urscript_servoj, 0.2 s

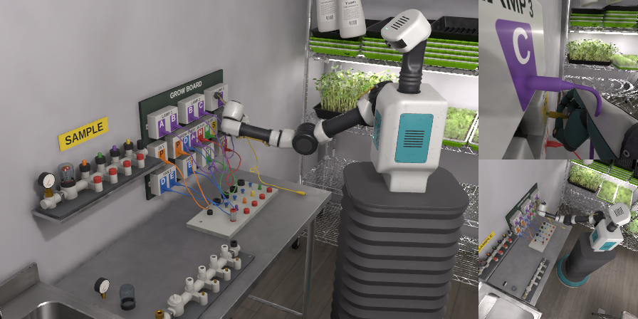R joints 48 18 50 -43 -89 123, 569 -562 217, 40 -45 -80, -61 -78 14, 0, tips 14 35 106, 19 56 108, 6 45 62, -10 44 56, -22 42 51. Torso joints 430. Base. Camera 401 1496 975, 6 -91 -40, -100 -6 0
servoj([0.8342, 0.3126, 0.8789, -0.7587, -1.5463, 2.1432])
rq_move(255)
set_thumb([0.014, 0.035, 0.106])
set_index([0.019, 0.056, 0.108])
set_middle([0.006, 0.045, 0.062])
set_ring([-0.010, 0.044, 0.056])
set_little([-0.022, 0.042, 0.051])
set_torso([0.430])
set_base([0.000, 0.000, 0.0000])

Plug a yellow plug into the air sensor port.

servoj([0.8456, 0.3109, 0.8694, -0.7631, -1.5379, 2.1456])
set_thumb([0.019, 0.058, 0.092])
set_index([0.024, 0.032, 0.088])
set_ring([-0.010, 0.043, 0.055])
